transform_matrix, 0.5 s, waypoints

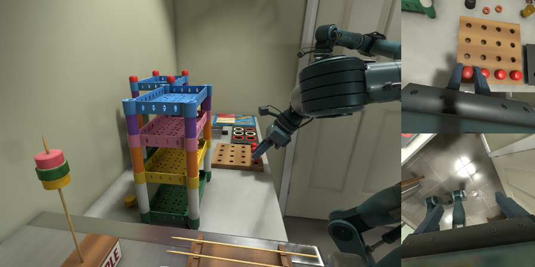R 347 -288 233, 0 0 -100, 0 -100 0, 110. L 490 104 57, 57 10 -82, 17 -99 0, 24. Base. Camera 348 751 379, 45 -82 -36, -88 -48 -2
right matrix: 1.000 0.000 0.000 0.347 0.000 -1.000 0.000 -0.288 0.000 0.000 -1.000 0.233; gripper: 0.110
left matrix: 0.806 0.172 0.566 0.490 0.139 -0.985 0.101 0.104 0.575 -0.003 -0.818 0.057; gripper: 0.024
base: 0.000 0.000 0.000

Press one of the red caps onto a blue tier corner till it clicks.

left matrix: 0.806 0.173 0.566 0.526 0.140 -0.985 0.101 0.137 0.575 -0.002 -0.818 0.220; gripper: 0.000
